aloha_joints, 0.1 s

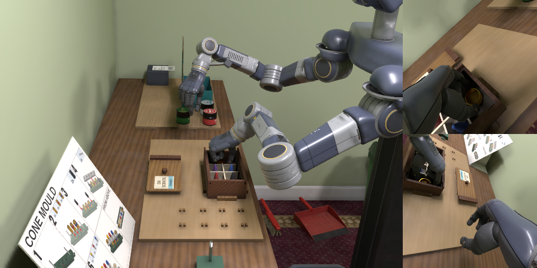R joints 54 68 -57 74 87 -89 -48, 541 -289 147, 0 1 -100, 50 87 0, 15, tips 15 25 125, 15 68 126, 6 44 74, -10 40 66, -22 39 59. L joints 11 67 -93 96 34 -71 76, 452 -93 37, -5 -13 -99, -96 30 1, 20, tips 15 -23 125, 15 -71 126, 6 -45 64, -10 -42 57, -22 -41 52. Torso joints 510. Base. Camera 602 1225 755, -5 -91 -42, -100 4 4
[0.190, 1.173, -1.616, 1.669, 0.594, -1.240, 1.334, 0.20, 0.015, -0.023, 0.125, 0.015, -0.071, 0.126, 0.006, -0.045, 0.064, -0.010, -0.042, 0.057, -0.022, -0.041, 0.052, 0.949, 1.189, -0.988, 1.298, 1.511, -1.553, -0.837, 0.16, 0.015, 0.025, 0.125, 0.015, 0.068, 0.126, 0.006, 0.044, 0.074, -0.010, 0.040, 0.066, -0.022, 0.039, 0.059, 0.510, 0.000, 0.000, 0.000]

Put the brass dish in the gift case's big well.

[0.190, 1.174, -1.615, 1.670, 0.594, -1.241, 1.334, 0.05, 0.015, -0.027, 0.123, 0.015, -0.067, 0.125, 0.006, -0.045, 0.064, -0.010, -0.042, 0.058, -0.021, -0.040, 0.052, 0.949, 1.188, -0.988, 1.298, 1.511, -1.553, -0.837, 0.16, 0.015, 0.025, 0.125, 0.015, 0.068, 0.126, 0.006, 0.044, 0.074, -0.010, 0.040, 0.066, -0.021, 0.039, 0.060, 0.510, 0.000, 0.000, 0.000]
